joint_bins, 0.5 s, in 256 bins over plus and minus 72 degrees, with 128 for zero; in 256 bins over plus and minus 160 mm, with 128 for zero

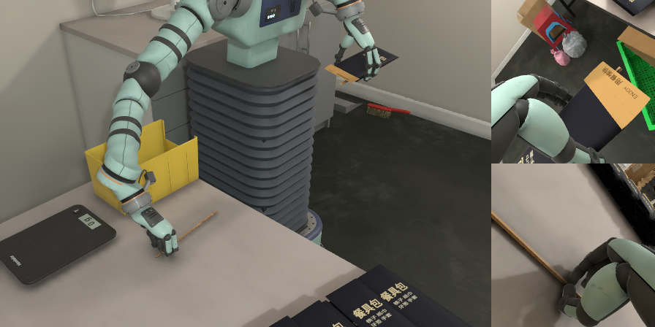R joints 6 62 8 44 117 -61 -47, 361 -695 -2, 0 0 -100, 100 7 0, 0, tips 14 32 91, 16 44 92, 5 36 62. L joints 110 -3 -63 52 103 -117 117, 479 -200 306, -21 1 -98, -98 -6 21, 69, tips 13 1 104, 17 -80 105, 4 -80 105. Torso joints 241. Camera 1056 -1166 737, -59 61 -53, 73 69 -1

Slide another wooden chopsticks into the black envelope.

128 128 128 128 128 128 128 0 129 127 127 129 127 126 128 128 124 128 128 128 128 128 128 128 170 128 128 128 128 128 128 128 128 128 128
